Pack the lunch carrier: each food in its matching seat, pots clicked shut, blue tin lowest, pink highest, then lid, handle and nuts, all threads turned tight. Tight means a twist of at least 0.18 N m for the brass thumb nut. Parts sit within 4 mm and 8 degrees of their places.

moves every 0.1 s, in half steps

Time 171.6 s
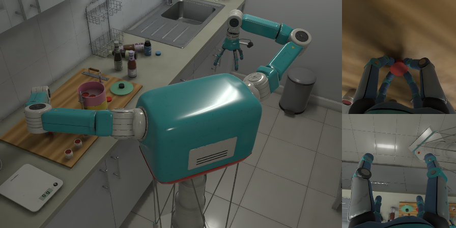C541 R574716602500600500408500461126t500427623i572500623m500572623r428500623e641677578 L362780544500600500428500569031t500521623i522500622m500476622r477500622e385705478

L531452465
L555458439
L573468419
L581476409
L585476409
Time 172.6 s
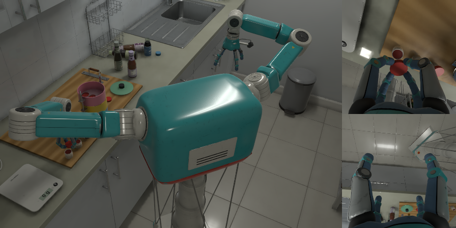C541 R574716602500600500408500461126t500427623i572500623m500572623r428500623e641677578 L395767507500600500427500569031t500521623i522500622m500476622r477500622e390679444

hold
hold
hold
hold
hold
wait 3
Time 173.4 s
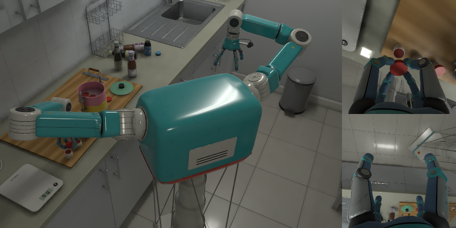C541 R574716602500600500408500461126t500427623i572500623m500572623r428500623e641677578 L395767507500600500428500569031t500521623i522500622m500476622r477500622e390679443

L487516499
L475532499
L477540499
L487540499
L498532498
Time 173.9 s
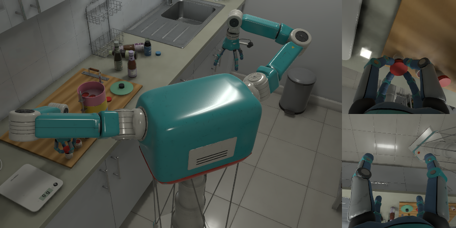C541 R574716602500600500408500461126t500427623i572500623m500572623r428500623e641677578 L391775507500600500427500569031t500521623i522500622m500476622r477500622e388683445

L502520500
L500508498
hold
hold
L500508500t500483491i476499488m500525488r524499488
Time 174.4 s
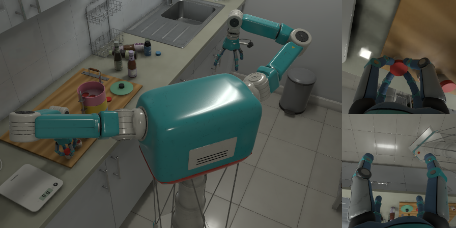C541 R574716602500600500408500461126t500427623i572500623m500572623r428500623e641677578 L391778507500600500427500569031t500521623i522500622m500476622r477500622e388684446

L500518500t500473482i464499474m500537474r537499474
L502522498t500468476i458500464m500543464r542500465
L502528498
L502528498t500469477
Lm500543466r541500467
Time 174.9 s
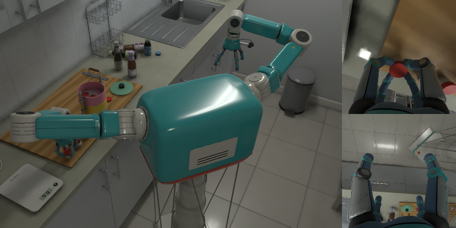C541 R575716602500600500408500461126t500427623i572500623m500572623r428500623e641677578 L391780507499600501428499569029t500520621i522500621m500477621r479500620e387686447

hold
hold
L500516498t500474483i463500474m500538474r537500475
L500506498t500477487i467500479m500534479r533500480
L500500498t500479488i470500482m500531482r530500483
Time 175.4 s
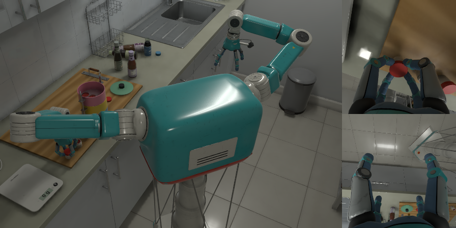C541 R574716602500600500408500461126t500427623i572500623m500572623r428500623e641677578 L391779507500600500428500569030t500520621i522500621m500477621r478500621e388685447

L500496498t500481490i472500484m500529484r528500484
L500494498t500482491i474500486m500527486r526500486
Li475500487m500526487r525500487
L502496500t500483491i476500487m500525487r524500487
Lt500484492m500524488r523500488
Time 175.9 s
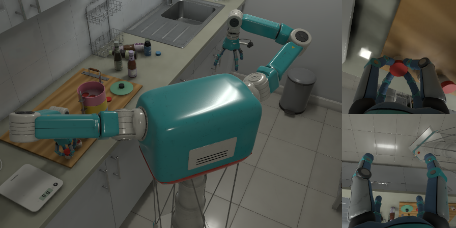C541 R574716602500600500408500461126t500427623i572500623m500572623r428500623e641677578 L391779507500600500427500569030t500521622i522500622m500477622r478500622e388685446

Li477500488
Lm500523489r522500489
L500492500
L500486500t500485493i478500489
L500484498
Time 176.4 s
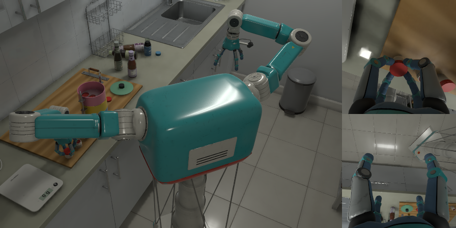C541 R574716602500600500408500461126t500427623i572500623m500572623r428500623e641677578 L391777507500600500427500569031t500521622i522500622m500477622r478500622e388684446

L500484498
hold
hold
hold
hold
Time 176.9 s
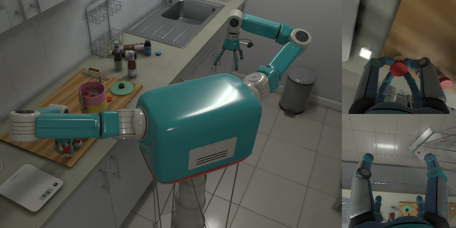C541 R574716602500600500408500461126t500427623i572500623m500572623r428500623e641677578 L391776507500600500428500569031t500521622i522500622m500477622r478500622e388683446

hold
L494484511
L484472530
L467476558
L453488579e481532555
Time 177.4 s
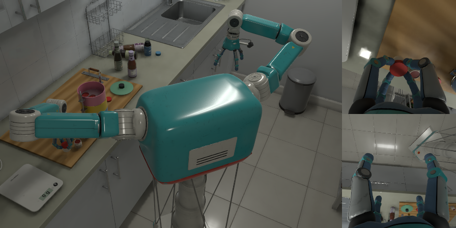C541 R574716602500600500408500461126t500427623i572500623m500572623r428500623e641677578 L387772513500600500428500569031t500521622i522500622m500477622r478500622e387685449

L448498583
L454506573
L471520547
L487526523
L495524507
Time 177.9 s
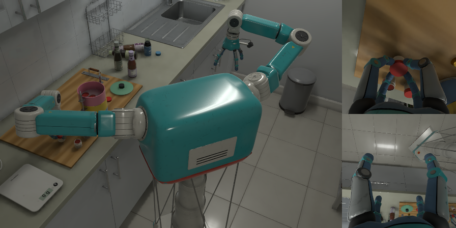C541 R574716602500600500408500461126t500427623i572500623m500572623r428500623e641676578 L378776530501600500428501569031t500521622i522500622m500477622r478500622e384695463

L498518500t500488495i483501493m500517493r517501493
L500510498t500496499i494500498m500506498r506500498
Lt500501500i501500500m500499500r499500500
Lt500502500i502500500m500498500r498500500
Lt500503500i503500500m500497500r497500500
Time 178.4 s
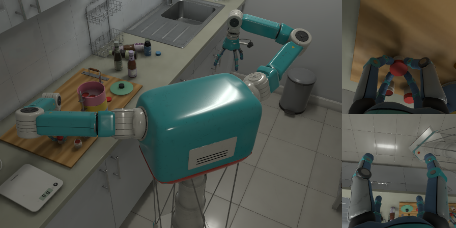C541 R574716602500600500408500461126t500427623i572500623m500572623r428500623e641676578 L377778530500600500428500569034t500523623i524500623m500475623r476500622e384696463

Lt500504500i503500500m500496500r496500500
Lt500508500i507500500m500493500r493500500
Lm500495500
Lt500505500i505500500
L500496498r497500500
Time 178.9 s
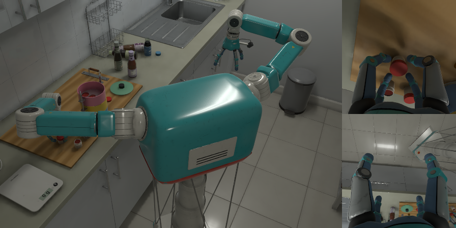C541 R574716602500600500408500461126t500427623i572500623m500572623r428500623e641676578 L377779530500600500428500569050t500532623i531500623m500468623r469500622e384696463

L500478498
L502454500r499500500
L502424500r500500501
L502404500
L500410500
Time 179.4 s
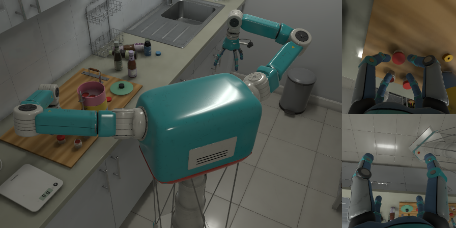C541 R574716602500600500408500461126t500427623i572500623m500572623r428500623e641676578 L377764530500600500428500569051t500532623i532500623m500468623r467500623e384690460

L500436500
L500466498m500499501
L500488498
hold
hold
